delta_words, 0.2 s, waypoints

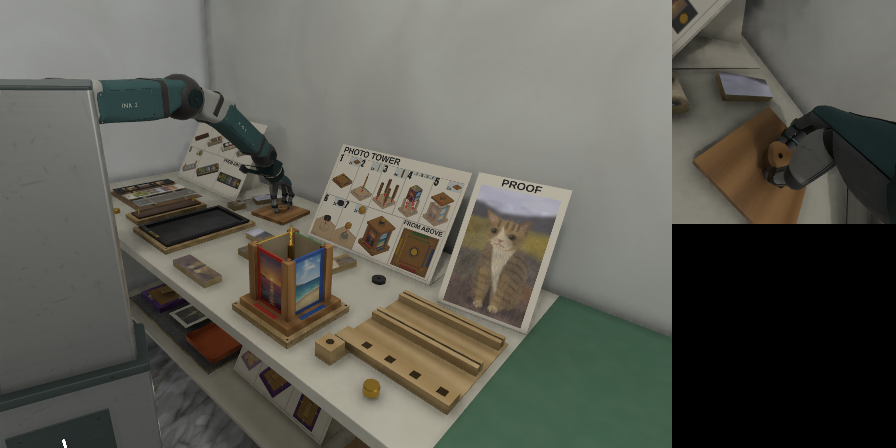R -164 511 1338, 0 100 0, 45 0 89, 35, tips 15 20 124, 21 71 125, 4 71 125. Base. Camera 535, 2 39 92, 100 -5 0

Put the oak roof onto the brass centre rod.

R right 0 tipaway 0 close 15t501515497i499489498m500496499 B500500500
